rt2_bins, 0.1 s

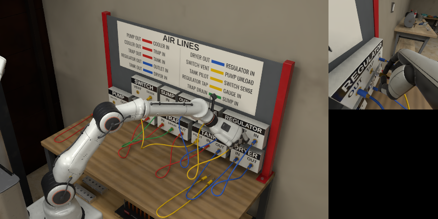R 794 -402 213, 51 4 -86, 7 -100 -1, 0, tips 24 59 154, 25 88 156, 9 65 89, -15 61 79, -31 59 72. Base. Camera -508 -981 1251, 67 52 -53, 62 -79 0

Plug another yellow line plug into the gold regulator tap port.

0 129 128 128 127 130 126 255 128 128 128 128 128 128 128 128 128 128 128 128 128 128 128 128 128 128
